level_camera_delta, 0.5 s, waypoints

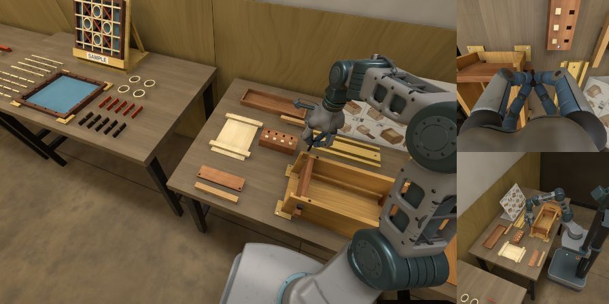R 303 558 457, 1 100 1, 92 -1 38, 14, tips 0 -15 157, 16 0 157, 0 18 156, -16 0 157. Base. Head 22 54. Camera 1544, 0 81 59, 100 0 0

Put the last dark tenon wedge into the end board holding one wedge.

R509513487499500500487t500509496i486500493m500487493r513500493 B500500500
